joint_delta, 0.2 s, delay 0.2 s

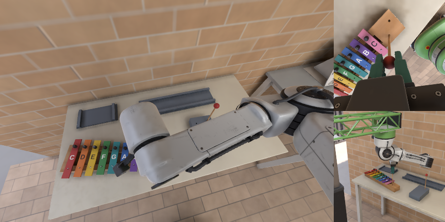R joints 21 70 -103 138 67 -96 149, 601 246 979, 0 0 -100, -52 -85 0, 22. Torso joints 517. Base. Camera 509 198 1422, 51 3 -86, 5 -100 0

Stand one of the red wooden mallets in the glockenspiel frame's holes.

R500500500499500500500514 B500500500
